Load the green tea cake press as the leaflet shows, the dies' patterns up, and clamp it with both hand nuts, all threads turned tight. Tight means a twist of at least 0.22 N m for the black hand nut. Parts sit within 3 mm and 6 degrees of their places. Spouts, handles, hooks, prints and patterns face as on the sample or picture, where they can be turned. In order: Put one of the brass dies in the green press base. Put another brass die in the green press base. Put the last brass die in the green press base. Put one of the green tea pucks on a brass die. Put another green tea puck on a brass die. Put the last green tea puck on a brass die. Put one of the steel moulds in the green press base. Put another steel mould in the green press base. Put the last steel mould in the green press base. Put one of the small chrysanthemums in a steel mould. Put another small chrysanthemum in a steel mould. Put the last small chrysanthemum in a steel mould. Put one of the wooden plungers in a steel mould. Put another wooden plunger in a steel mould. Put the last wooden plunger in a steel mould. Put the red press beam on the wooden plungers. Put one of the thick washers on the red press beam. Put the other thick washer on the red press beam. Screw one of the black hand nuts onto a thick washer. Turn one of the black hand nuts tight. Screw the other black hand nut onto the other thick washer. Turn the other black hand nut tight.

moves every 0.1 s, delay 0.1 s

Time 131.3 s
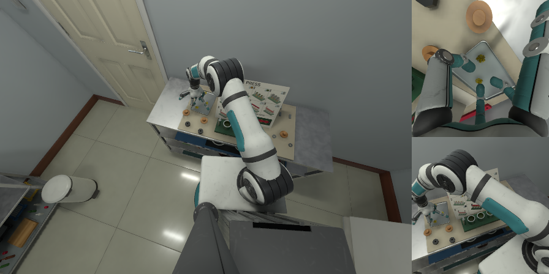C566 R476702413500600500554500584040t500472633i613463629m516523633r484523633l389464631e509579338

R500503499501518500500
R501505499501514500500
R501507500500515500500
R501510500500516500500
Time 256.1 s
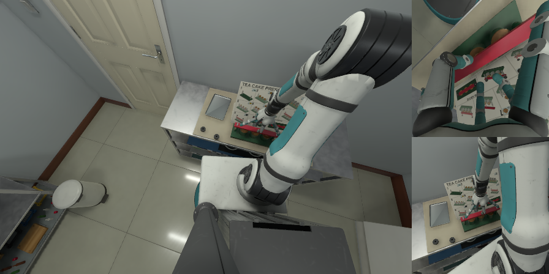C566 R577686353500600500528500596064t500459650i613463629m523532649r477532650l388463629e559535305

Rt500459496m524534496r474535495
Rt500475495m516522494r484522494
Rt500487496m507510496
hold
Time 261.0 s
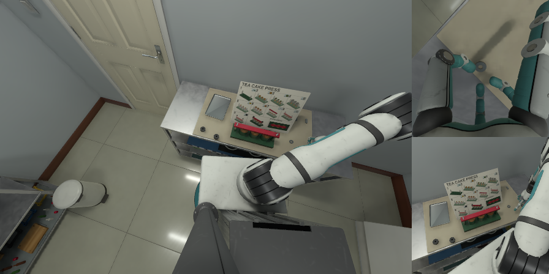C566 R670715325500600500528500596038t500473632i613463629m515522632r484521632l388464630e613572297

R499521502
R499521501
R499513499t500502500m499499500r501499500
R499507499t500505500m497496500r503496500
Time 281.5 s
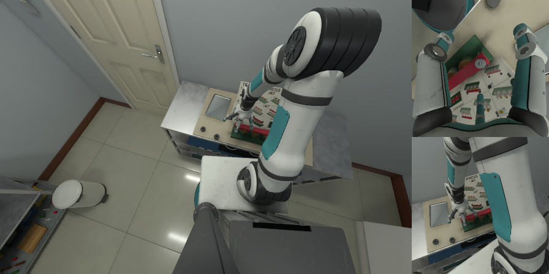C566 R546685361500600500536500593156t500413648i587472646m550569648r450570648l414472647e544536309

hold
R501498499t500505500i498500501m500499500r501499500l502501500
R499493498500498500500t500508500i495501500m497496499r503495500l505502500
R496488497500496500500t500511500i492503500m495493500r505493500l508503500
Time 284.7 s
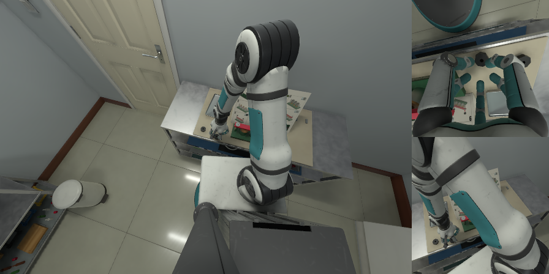C566 R513705349500600500485500599046t500468647i529490646m518524646r482524646l471491646e523546319

R500508499
R500503499500499500500r499501500
hold
hold
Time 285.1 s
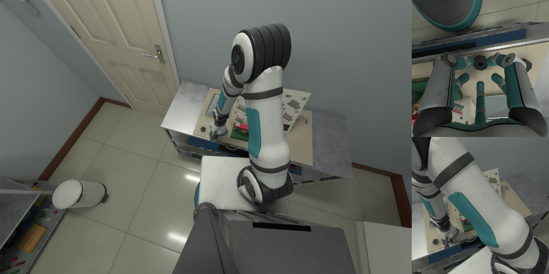C566 R513708349500600500483500599049t500467647i531490647m519526647r481526647l469490647e523547321

hold
R500508499
R500517499
R500520499
R501518499t500503500i499500500m499498500r501498500l502501500
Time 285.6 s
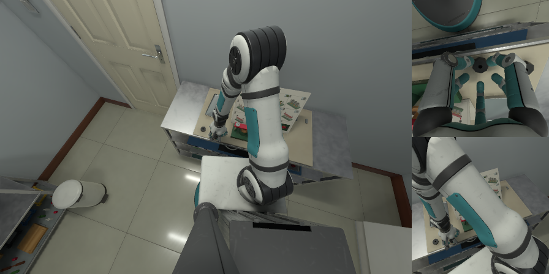C566 R513713349500600500483500599049t500467647i531490647m519526647r481526647l469490647e521552325

R501515499t500506500i495501500m497496500r503496500l505502500
R501511499m497496500r503496500l505502500
R501505499500499500500t500506500i495502500m497496500r503496500l506502500
Rt500506500i495502500m497496500r503495500l506502500
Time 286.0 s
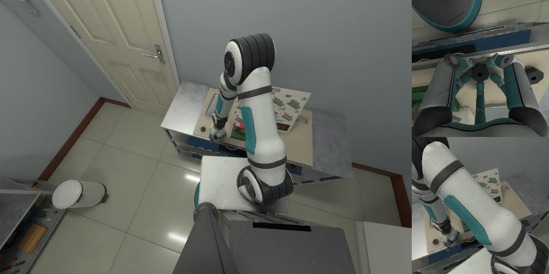C566 R513718349500600500483500599041t500472647i528491647m517524647r483523647l473491647e520556328

Rt500506500i495502500m497496500r503496500l506502500
Rt500502500i499500500m498498500r501499500l501500500
Rt500507496i491503495m494492495r506492495l510503495
Rt500512493i483505491m489485490r511485490l518505490
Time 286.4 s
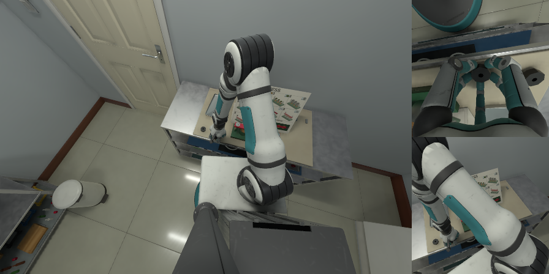C566 R513719349500600500482500598035t500476648i525492647m515521648r484521648l476493648e520556328

Rt500517490i477507487m486480486r515480486l524507486
Rt500516491i479507488r514481487
R501499499500501500500m487482488r514482488l522507487
Ri480508489l522506487
hold
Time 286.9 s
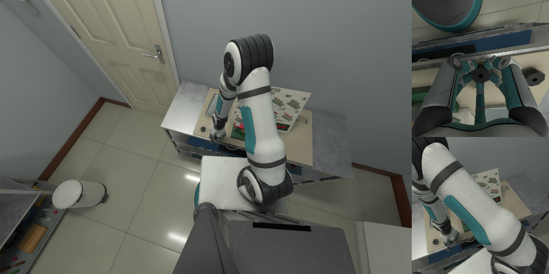C566 R513719349500600500483500599032t500478646i523492646m515520646r485520646l477493646e520556328

hold
R501486499501499500500
R503471499501497500500
R513461498500492500500
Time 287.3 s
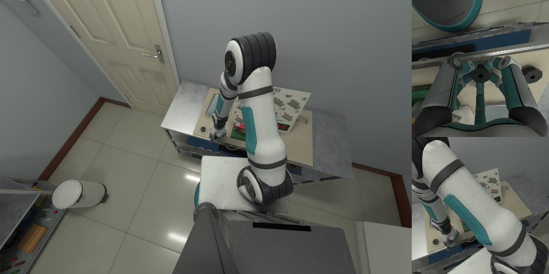C566 R513715349500600500482500598032t500478646i523492646m515520646r485520646l478493646e520555327

R525459497500487500500
R535462497500485500500
R541466497500485500500
R545470497499485500500
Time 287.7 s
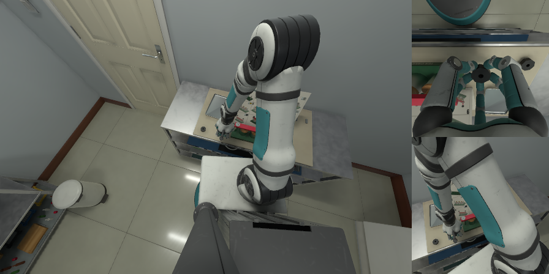C566 R524699348500600501464499593032t500478646i523492646m515520646r485520646l478493646e530541316

R546472496499484500500
R547474496500484499500
R548475496500484499500
R549476496500484499500
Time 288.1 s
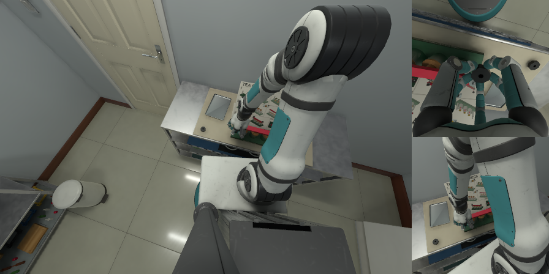C566 R543687347500600500443499582032t500478646i523492646m515520646r485520646l478493646e542533304

R550477496500484499500
R550477496500485499500
R549477496500485499500
R549477496500484499500
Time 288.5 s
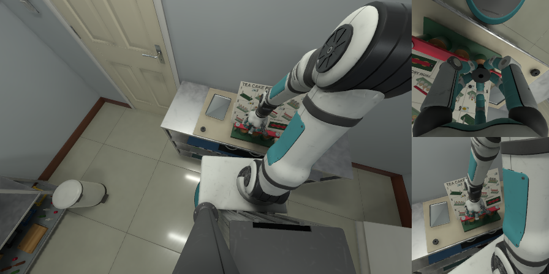C566 R564677346499600500426499567032t500478646i523492646m515520646r485520646l478493646e550529294

R550478496500484499500i480509489m486482488r515482488l522505488
R551481496499484499500
R552485496499484499500
R553491497500485499500
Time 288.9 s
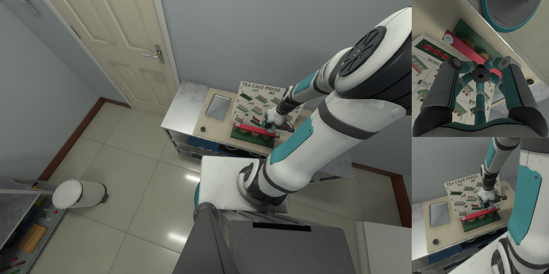C566 R588668344500600500411500545032t500478646i523492646m514520646r485520646l478493646e556527287

R551498497500485500500
R543508497500486500500
R533516498500489499500
R520517499500492499500
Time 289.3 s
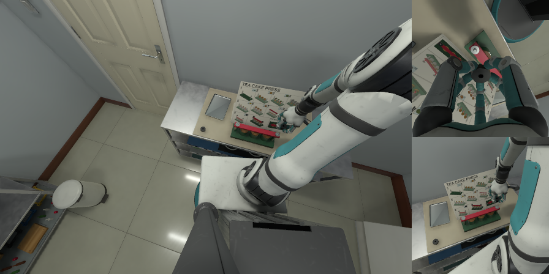C566 R605669343499600500404499528032t500478646i523492646m514520646r485520646l478493646e563529290

R509515499500494499500
R503509499
R501503499500499499500
hold
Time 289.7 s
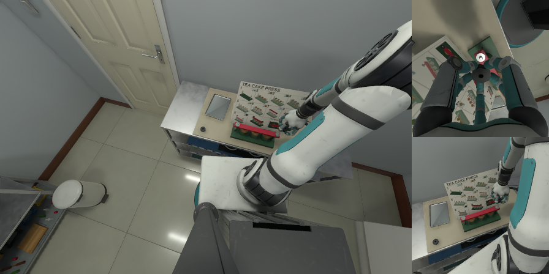C566 R609675343500600500402500521032t500478646i523492646m514520646r485520646l478493646e568533294

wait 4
R499499499t500515493m487481488
hold
R499500499
Rt500515492r516483487l522505487
hold
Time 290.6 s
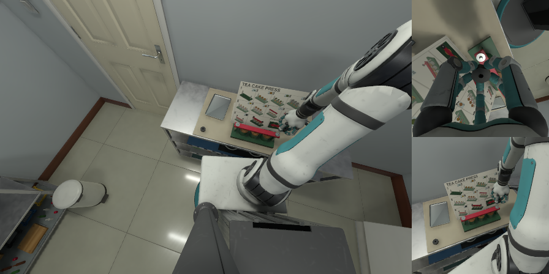C566 R609675343500600500402500521032t500478646i524492646m514520646r485520646l478493646e568533294

R500501499
R500511499
R499523499
R499528499
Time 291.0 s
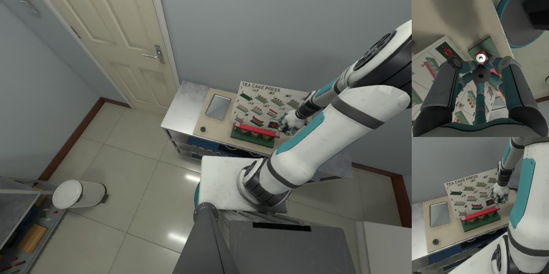C566 R609678343500600500402500521032t500478646i524492646m515520646r486520646l478493646e571535297

R500527499
R500520499
R500513499
hold
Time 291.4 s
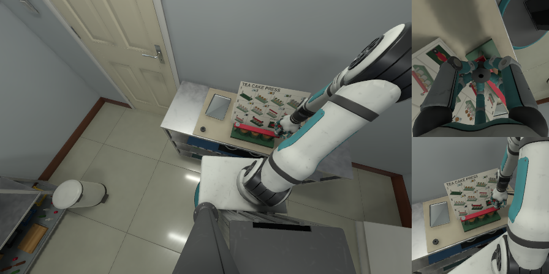C566 R609688343500600500402500521032t500478646i524492646m515520646r486520646l478493646e574539302

R499501499
hold
hold
R500499498500522500500t500514493i481510489m487480487l522504488
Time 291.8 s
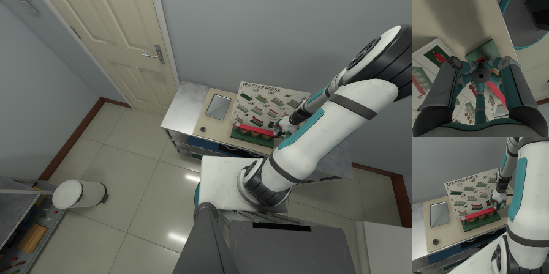C566 R608690343500600500402500521032t500478646i523492646m515521646r485520646l478494646e575540303

R500499498500544500500
R499499497500552500500
R499499497501553500500
R499499498501554500500
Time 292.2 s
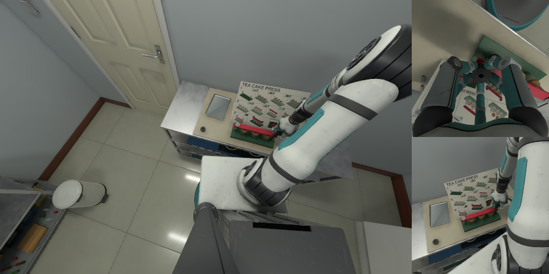C566 R608690343500600500432500573032t500478646i523492646m515521646r486520646l478494646e575540303

R498499498500554500500
R498499498500553500500
R498499499500553500500
R498499499500553500500
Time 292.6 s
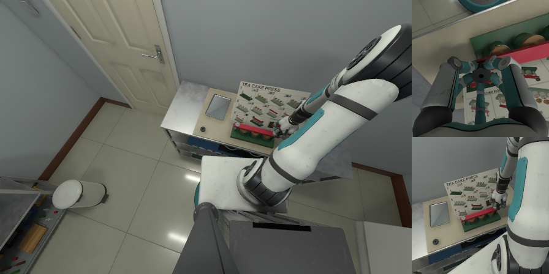C566 R608690343500600500504500600032t500478646i523492646m515521646r486520646l478494646e575539303

R498499499501553500500
R498499500501553500500i481511488m486480486
R498499500500554500500
R498499501500554500500
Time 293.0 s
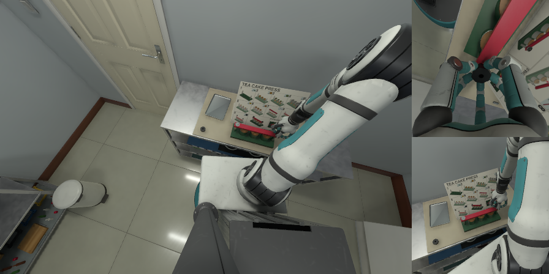C566 R608690343500600500574500567032t500478646i523492646m515521646r485520646l478494646e575539303

R498499501501553500500
R499499501501553500500
R499499501500554500500
R499499501500554500500
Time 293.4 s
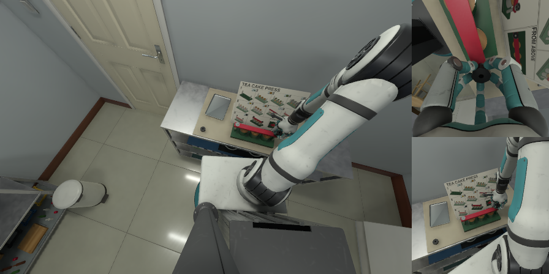C566 R607690343500600500600500495032t500478646i523493646m515521646r485520646l478494646e575540303

R500499501500553500500
R500499501500553500500
R500499501501553500500
R501499501501553499500
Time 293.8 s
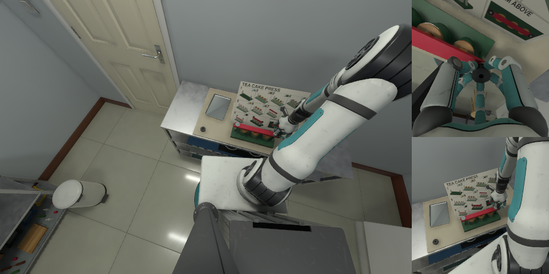C566 R607690344500600500559500419032t500478646i523493646m515521646r485520646l478494646e575540303

R501499501500554500500
R501499501500554500500i482512489
R502499500500553500500
R502499500500551500500t500511495i484508491m488482489r514485490l518504491
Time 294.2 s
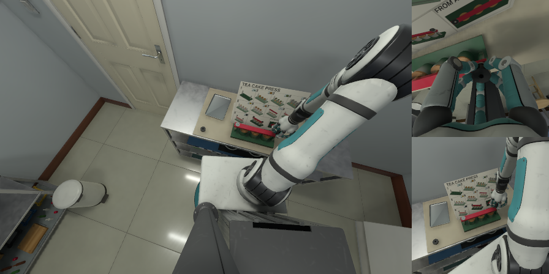C566 R608690344500600500493500400032t500478646i523493646m515521646r485520646l478494646e575540304

R501499500500535500500t500505498i493504497m495492496r506493496l508502497
Rt500499500i500499500m500499500r500500501l500499500
Rm500501500r499500500
Rt500499500i501500500r500500499l500499500
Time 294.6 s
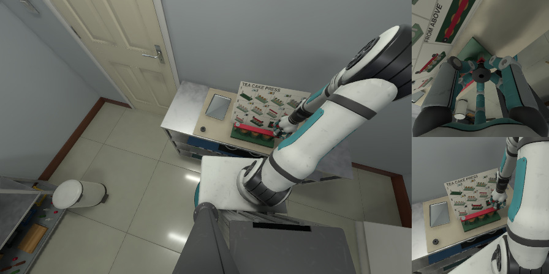C566 R608690344500600500454500411035t500477646i524492646m516522647r485522647l477494647e575540304

R501500500500498500500m500500499r500500499l500499499
Rt500498499i502500499m501501499r499501499l498499499
R500499499500498500500t500493500i506498500m504504500r497504500l494497500
Rt500490501i509497501m506507500r495508500l490495500
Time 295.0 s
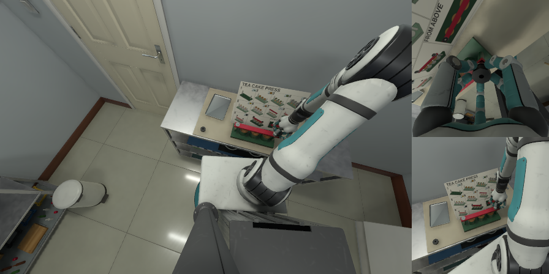C566 R608690344500600500456500410039t500476646i526492646m516524646r483523646l475493646e575540304

R499499498500493500500t500491501i507498501m505506500r495507500l492497500
R499499497500485500500t500498500i500500501m501500500r500501500l499499500
R499499497501471500500i498500500m498497500r502497500
R499500498501457500500l502501500
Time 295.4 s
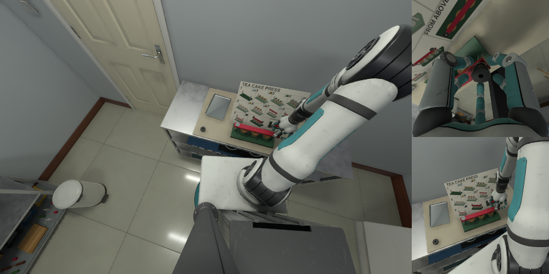C566 R608690343500600500472500404053t500467647i532490647m521528646r480529647l468490646e575540303

R499500498500450500500r501498500
R500499499500448500500
R500499499500448500500
R500499499500448500500
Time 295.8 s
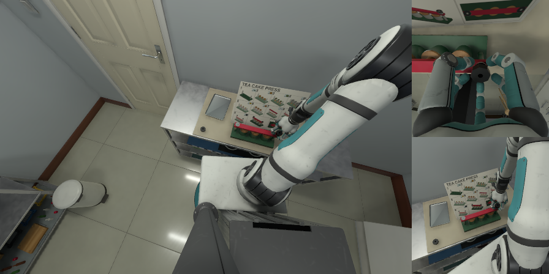C566 R608690343500600500552500415048t500468646i531490647m519526646r481526647l469490646e575540303

R499499499500448500500
R500499499500448500500
R500500499500448500500
R500500499500448500500
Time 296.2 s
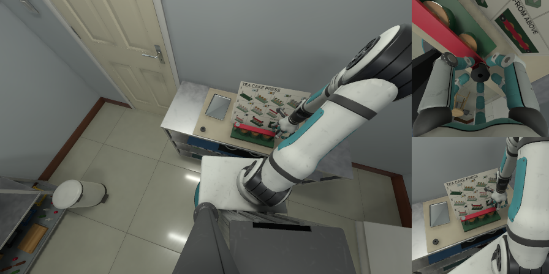C566 R608690343500600500594500466048t500468646i531490647m519526646r481526647l469490646e575540303

R500499499501448500500
R500499499501448500500
R500499499500448500500
R499499499500448500500
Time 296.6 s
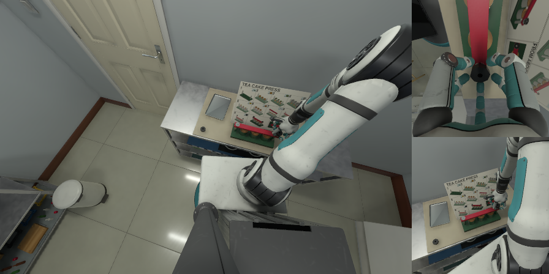C566 R608690343500600500591500541048t500468646i530490647m519526646r481526647l469490646e575540303

R499499499500448500500
R500499499500448500500
R500499499500448500500
R500500499500448500500
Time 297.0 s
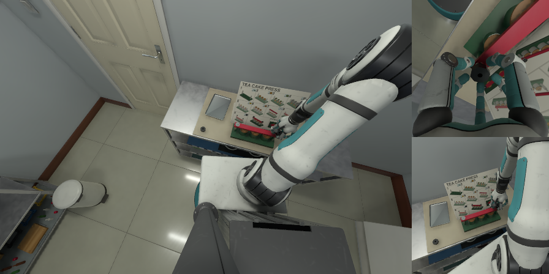C566 R608690343500600500527500596048t500468646i530490647m519526646r481526647l469490646e575540303

R500500499500448499500
R500499499500448499500
R499499499500448500500
R499499499500448500500
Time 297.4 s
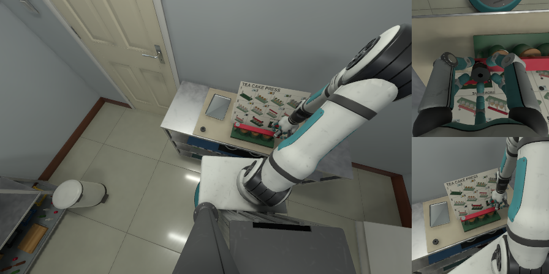C566 R608690343500600500461500592048t500468646i530490647m519526646r481526647l469490646e575540303

R500499499500448500500
R500499499500448500500
R500499499500448500500
R500499499500448500500
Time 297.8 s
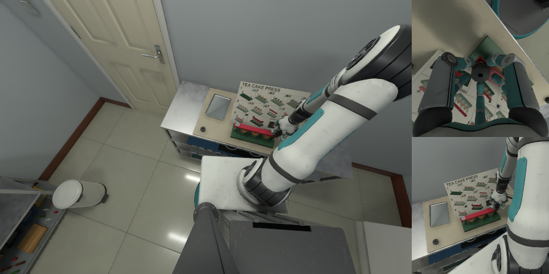C566 R608690343500600500408500538048t500468646i530490647m519526646r481526647l469490646e575540303

R500499499500448500500
R500500499500448500500
R500500499500448500500
R500499499501458500500t500503500i497501500m498498500r502498500l502500500
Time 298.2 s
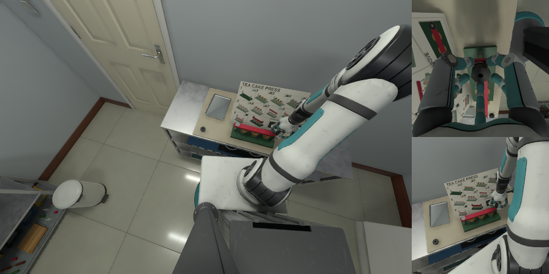C566 R608690343500600500411500454048t500468646i530490647m519526646r481526647l469490646e575540303

R499499499501479500500t500504500i495502500m497496500r503496500l504501500
Rt500504500i495502500r503496500
Rt500504500i495502500m497496500r503496500l504501500
Rt500504500i495502500m497496500r503496500l504501500
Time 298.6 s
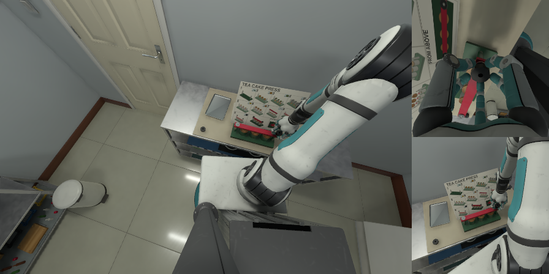C566 R608690343500600500421500438040t500472646i526491647m516522646r484523647l473491646e575540303

Rt500502500i495502500m497496500r503496500l504501500
R500499499t500499500i499500499m500500499r503496500l504501500
R500499499500510500500i500500499m501500499r500500499l504502500
R500500499500531500500t500504499i494502498m497495498r503496498l503501499
